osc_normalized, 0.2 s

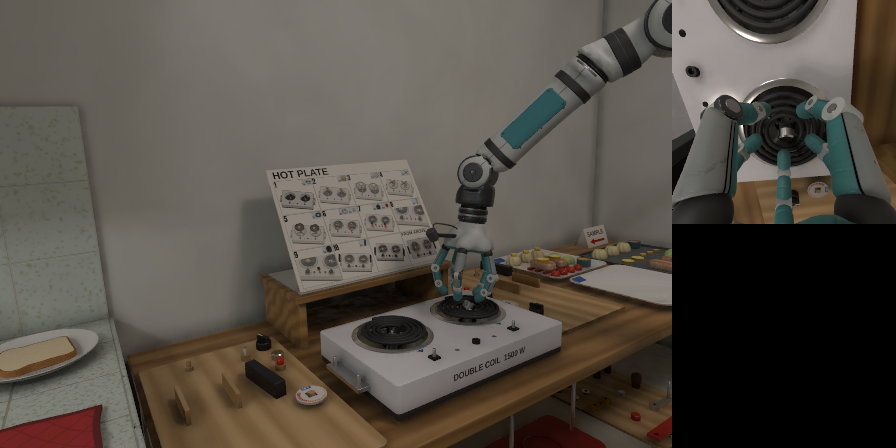R 510 355 120, 1 17 -99, 50 -85 -14, 59, tips 0 -38 147, 35 -12 147, 21 30 147, -22 30 146, -35 -12 146. Base. Camera -168 1035 446, 86 -48 -18, -49 -87 -5

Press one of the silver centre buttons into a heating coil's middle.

[0.008, 0.026, -0.007, 0.083, -0.024, 0.090, 0.24, 0.000, 0.000, 0.000, 0.000, 0.000, 0.000, 0.000, 0.000, 0.000, 0.000, 0.000, 0.000, 0.000, 0.000, 0.000, 0.000, 0.000, 0.000]
